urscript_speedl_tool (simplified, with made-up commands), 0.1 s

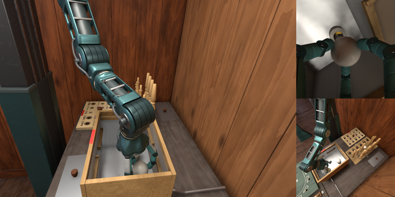R 6 427 353, 25 97 -2, 62 -18 -76, 47, tips 0 -31 152, 26 15 152, -29 17 152. Base. Camera 557, 3 44 90, 100 -8 0

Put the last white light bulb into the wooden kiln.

speedl(in_tool([-0.006, -0.005, 0.022, 0.00, 0.00, 0.00]), a=5)
rq_move(199)
set_thumb([0.000, 0.000, 0.000])
set_index([0.000, 0.000, 0.000])
set_middle([0.000, 0.000, 0.000])
set_base([0.000, 0.000, 0.00])
